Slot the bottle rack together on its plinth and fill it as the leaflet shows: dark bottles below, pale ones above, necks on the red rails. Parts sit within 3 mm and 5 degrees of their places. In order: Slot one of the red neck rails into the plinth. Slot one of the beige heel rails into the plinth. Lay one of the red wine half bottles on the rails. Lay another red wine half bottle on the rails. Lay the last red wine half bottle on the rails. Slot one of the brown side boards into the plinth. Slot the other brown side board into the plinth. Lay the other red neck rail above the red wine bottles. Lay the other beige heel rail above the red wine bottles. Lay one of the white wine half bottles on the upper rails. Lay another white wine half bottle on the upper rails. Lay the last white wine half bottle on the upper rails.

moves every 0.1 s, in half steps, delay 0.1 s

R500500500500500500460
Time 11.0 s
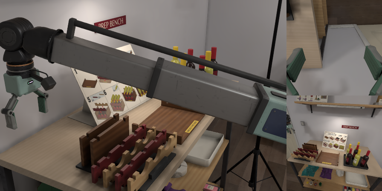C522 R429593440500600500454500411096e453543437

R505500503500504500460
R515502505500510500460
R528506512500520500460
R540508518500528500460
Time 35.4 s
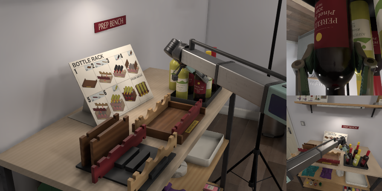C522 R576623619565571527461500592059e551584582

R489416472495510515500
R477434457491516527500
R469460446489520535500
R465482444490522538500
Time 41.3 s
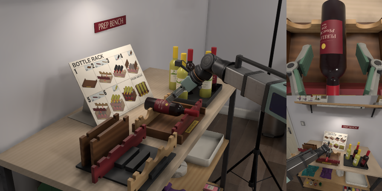C522 R536624565438574527539500592073e583584528

R514448543492462476500
R516460544492462476500
R516468544495460475500
R516470544496460473500
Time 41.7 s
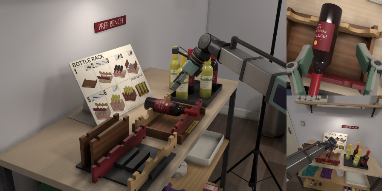C522 R539615574447584508514500599073e580572545

R518472545497460474500
R518472545497462474500
R518474545500462473500
R518474545502462474500
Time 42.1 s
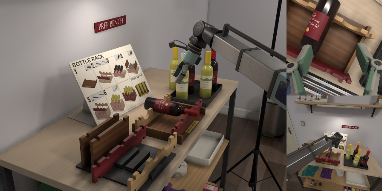C522 R542611581459591497493500600073e576564560

R516474544505460473500
R518472545505462473500
R517472547506462474500
R517472547508462475500
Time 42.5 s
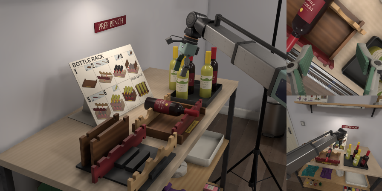C522 R545606590477597492467500594073e569557571

R517474547510460476500
R517474547512460477500
R517472547513462475500
R517472547514462476500
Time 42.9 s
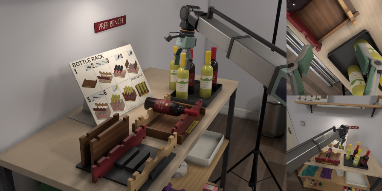C522 R548601597491599495448500585073e564551578

R517472547515462479500
R516474548517460480500
R516474548519460480500
R516474548519462480500
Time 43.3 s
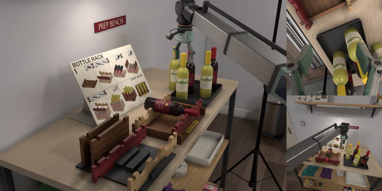C522 R551596606505600506427500568073e559546581

R518472549520462483500
R517472551522462484500
R517474551523462485500
R517476551524462488500
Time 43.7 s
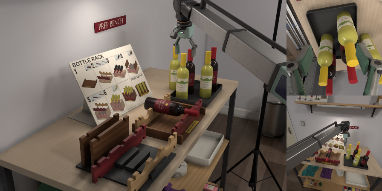C522 R554591615512597521413500550073e558543582

R519480552524460488500
R519482555526460488500
R519484555525462490500
R519484556526462493500
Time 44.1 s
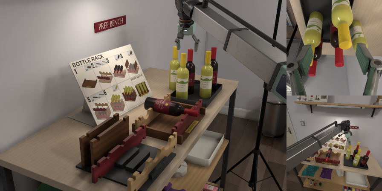C522 R557588625511592538404500528073e561543582

R519484556526462493500
R519486556527462496500
R519488556526462497500
R519488556527462500500
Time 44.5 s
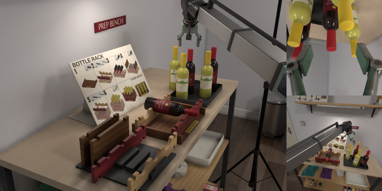C522 R560586633504586551400500507073e568544582

R519490556527460500500
R519496556528462503500
R516504553525464504500
R514520547522468505500
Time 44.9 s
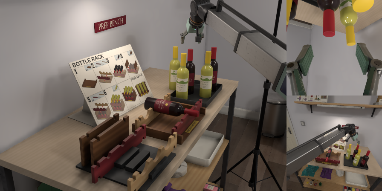C522 R563585643490577563401500484073e578548585

R511536539519474503500
R506546528513484502500
R503544517506492501500
R499532506
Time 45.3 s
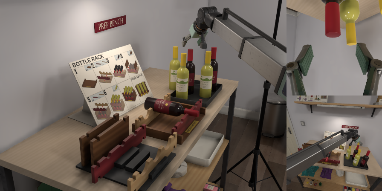C522 R565592649481571568404500472073e584557587

hold
hold
hold
R499520502
R500544504
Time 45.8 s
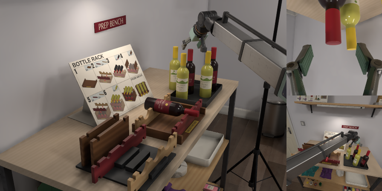C522 R565595649480571568404500472073e584559587

R498574508
R500592509
R497598510
R498596508
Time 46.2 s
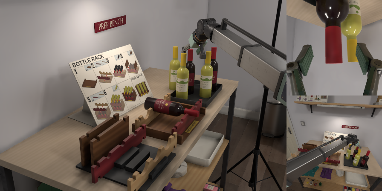C522 R564607651480571568404500472073e583572589

R498584508
R499570506
R500552504
R498536504499500502500
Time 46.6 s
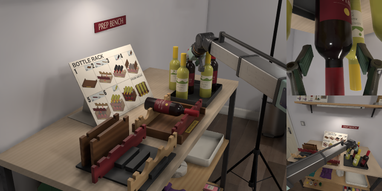C522 R564622652480571568404500472073e583584590

R499520502
hold
hold
R500500500500500500460
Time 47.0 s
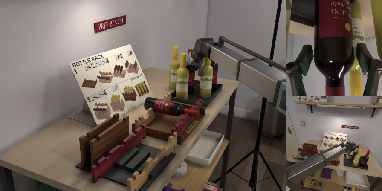C522 R564625652480571568404499472073e583586590

R500500500500500500460
R500500500500500500460
R500500500500500500460
R500500500500500500490
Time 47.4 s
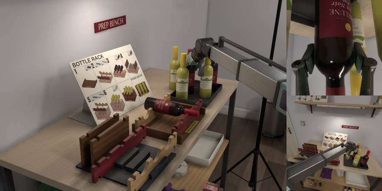C522 R564625652480571568404499472059e583586590

R500500500500500500490
R500500500500500500490
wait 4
R500482500
R500462500
R500430500
R503404499500502500500
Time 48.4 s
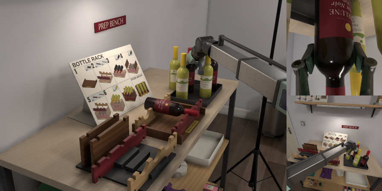C522 R564620652480571568404500472059e583582590

R504382500496508498500
R507368499494514499500
R510362494490524497500
R512366486486530497500
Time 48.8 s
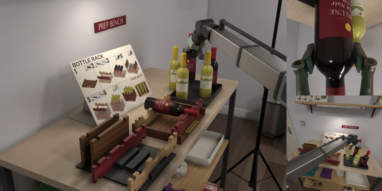C522 R565596652488575565402500482059e581561591

R518382469481536497500
R524404452479538498500
R530436432476540499500
R528464422475540501500
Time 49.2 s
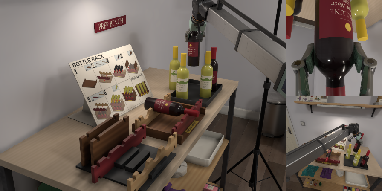C522 R569582645501582557400500502059e577542590

R522490417474538503500
R512506419473538504500
R499516421474538507500
R487520424474538507500
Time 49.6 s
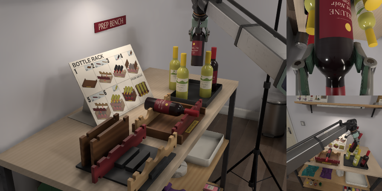C522 R571581631510590543403499525059e574538585

R479524427473538509500
R474526427475538510500
R471526429476540512500
R471526429476540512500
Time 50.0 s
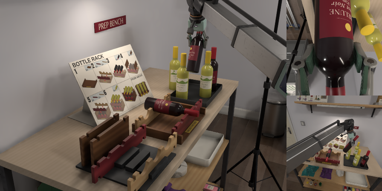C522 R567586619513596526412499547059e569539582

R470526431477538515500
R467526432477538515500
R467526432478538516500
R465524431479538519500
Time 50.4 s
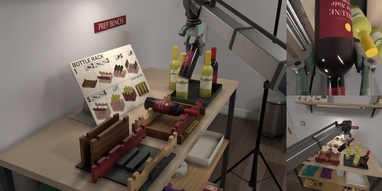C522 R561592605507599508427500569059e567542579

R467526432481538520500
R467526432482538522500
R466526434482538522500
R466524434484538523500
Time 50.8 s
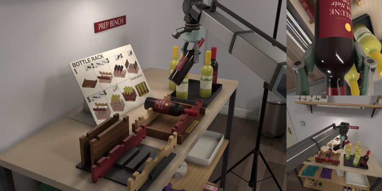C522 R555598594495600498445499584059e568547574

R466522434486538524500
R466524434487538525500
R466524434489538526500
R466524434490538524500
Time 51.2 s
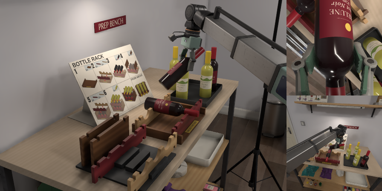C522 R549603582480598494467499594059e570553565

R466524434492536525500
R466524434493536528500
R465524435494538529500
R465524435496538529500
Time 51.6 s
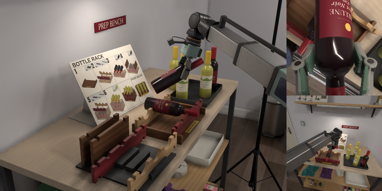C522 R543607572466594496487499599059e574560552

R465524435497538528500
R465526435499538529500
R467526436502538528500
R467526436503536529500
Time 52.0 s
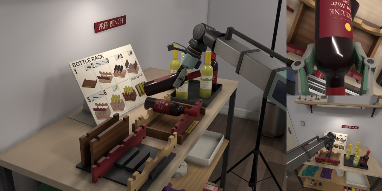C522 R536613560450586507513500599059e576568536

R468526435506536528500
R469530437506536528500
R469536437507536526500
R471542443508534524500
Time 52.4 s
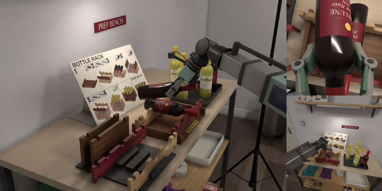C522 R531619550442579521533500594059e578578517

R477552452508528520500
R484560465508520515500
R493558479504512509500
R496548489502506505500
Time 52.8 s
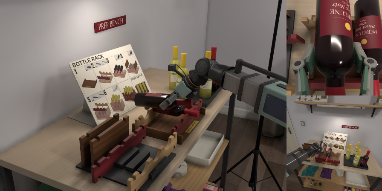C522 R528629543438572532546500589059e577590504

R500526496
hold
hold
hold
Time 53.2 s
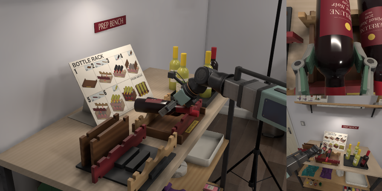C522 R527633543439572533547500588059e577593504

hold
R501496498503500504500
R503506499
R504520497504498506500
R505532498
R504536497
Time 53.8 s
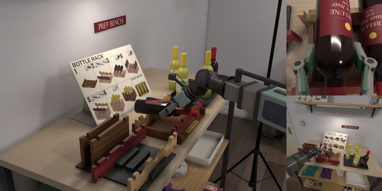C522 R528637543437570533546500589059e578596503

R503534499
R501528498
R501518498
R501514498
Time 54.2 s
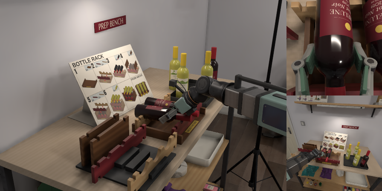C522 R528642542436569534547500589059e579601503

R501510498
hold
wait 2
R499504502499500497514
hold
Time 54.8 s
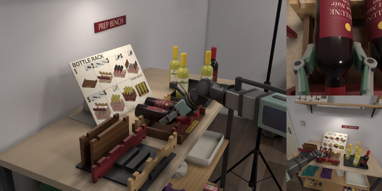C522 R528643542436569534546500589059e579602503

hold
hold
hold
hold
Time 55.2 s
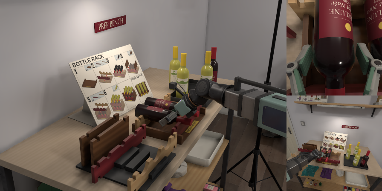C522 R528644543437570533546500589073e578602503

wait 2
R501480498
R500458500
R500428500
R504412506499498497500
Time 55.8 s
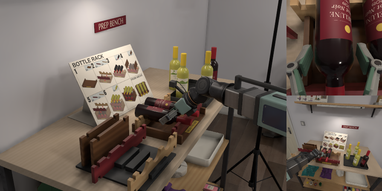C522 R528639543437570533546500589073e578597503

R515404528496494491500
R529408553491488482500
R542424577487484473500
R551440591485480468500
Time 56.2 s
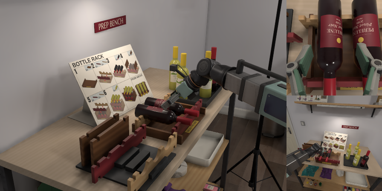C522 R532622550442577527541500591073e579581514

R556454598484478465500
R557460600487478464500
R558464599488478462500
R558466599490480461500
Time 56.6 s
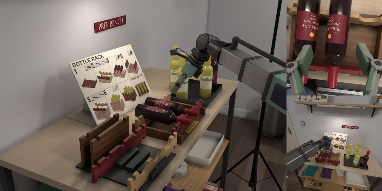C522 R541615565455588514530500595073e578568538

R558466599490480461500
R557466600490480461500
R557466600491478460500
R557468600493478461500
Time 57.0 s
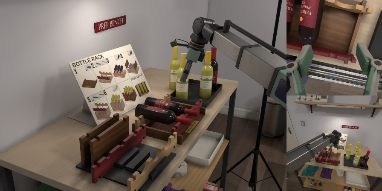C522 R552608585479598503516500599073e575558561

R557466600496478460500
R557464600498478461500
R557464600498478459500
R559466601500480460500
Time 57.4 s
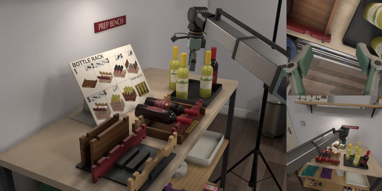C522 R562602602502600500502500600073e571551580

R559466601502480461500
R557466600502478461500
R557464600502478461500
R557464600505478460500
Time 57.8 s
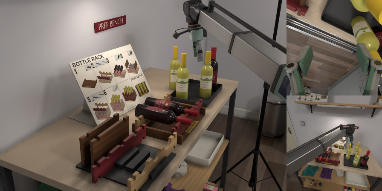C522 R571596618523597502491500600073e567547597

R556464602506478461500
R556466602508478462500
R558468603509478460500
R559470601511478461500
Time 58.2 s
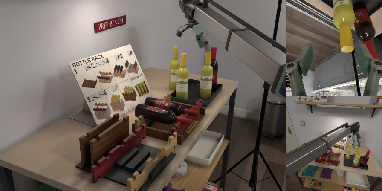C522 R581590636544589510478500598073e565546610

R557474600512480463500
R553484594511480465500
R545506579510484471500
R536526561509486478500
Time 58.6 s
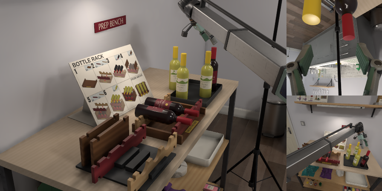C522 R591586653560577521466500594073e565549619

R524540537507492486500
R515540519504496493500
R506530505
hold
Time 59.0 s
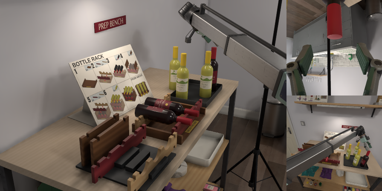C522 R595593660565571527462500593073e566557622

R500504500
hold
hold
R502520501500502500500
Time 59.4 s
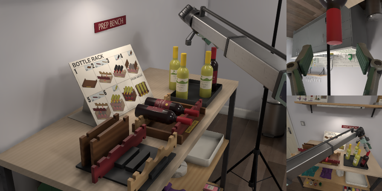C522 R595594660565571527462500592073e566558622

R504544502500504500500
R507574504500504500500
R509592505500504500500
R509600505
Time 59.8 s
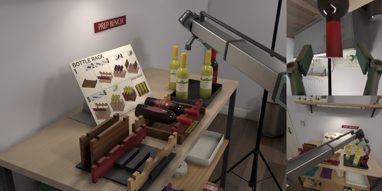C522 R596604661566571525464500593073e567567623

R509596505500502500500
R507586504
R508570502
R506552501
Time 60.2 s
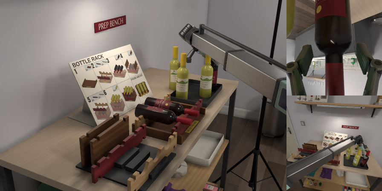C522 R598621661566570525465500594073e568581624

R504536502
R502520501
R500508500
hold
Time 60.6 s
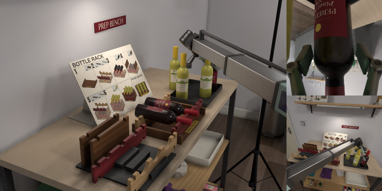C522 R598625661566571525465500594073e569586624

R500500500500500500460
R500500500500500500460
R500500500500500500460
R500500500500500500460
R500500500500500500490
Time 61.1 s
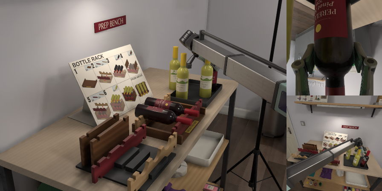C522 R598625661566571525465500594059e569586624

R500500500500500500490
R500500500500500500490
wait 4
R500482500
R500462500
R500430500
R502406501501502503500
